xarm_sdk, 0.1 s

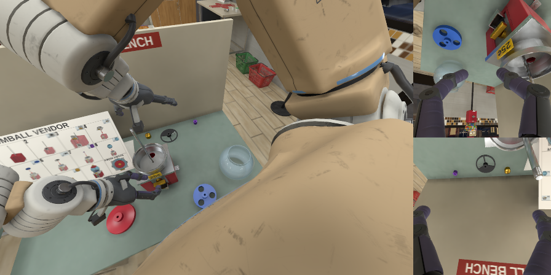R 436 -153 373, 47 -32 -82, 51 86 -5, 126, tips 0 -84 141, 0 83 141. L 298 -28 231, 10 -51 -85, 98 20 -1, 42, tips 0 30 146, 0 -29 147. Base. Head -44 53. Camera 71 -51 665, 43 -42 -80, -70 -71 0
right.set_servo_cartesian([436.5, -153.0, 373.1, -176.7, 34.5, 151.1])
right.set_gripper_position(850)
right.move_thumb(0.0, -83.6, 140.6)
right.move_index(0.0, 82.8, 141.1)
left.set_servo_cartesian([298.1, -27.6, 231.2, -179.3, 31.4, 102.1])
left.set_gripper_position(281)
left.move_thumb(0.0, 29.6, 146.3)
left.move_index(0.0, -28.6, 146.7)
base.move(0.0, 0.0, 0.0)
head.move(-44.5, 53.1)

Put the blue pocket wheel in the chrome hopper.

right.set_servo_cartesian([436.5, -152.8, 373.1, -176.7, 34.6, 151.1])
right.move_index(0.0, 82.8, 141.0)
left.set_servo_cartesian([266.0, -49.7, 195.0, -179.6, 31.8, 100.0])
left.set_gripper_position(276)
left.move_thumb(0.0, 29.3, 145.6)
left.move_index(0.0, -27.6, 146.7)
base.move(0.0, -0.1, 0.0)
